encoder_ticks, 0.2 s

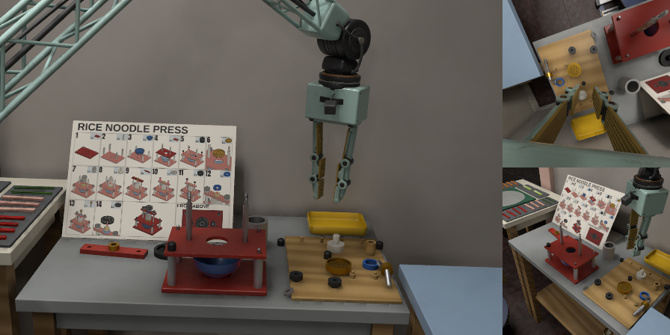R joints -12 45 75 0 61 -27, 923 195 940, -3 0 -100, -63 78 2, 34. Torso joints 26. Camera 194 -965 1406, 40 87 -30, 91 -41 3
1909,2565,2902,2053,2741,1741,34,26

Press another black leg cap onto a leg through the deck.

1910,2592,2924,2050,2676,1724,34,26
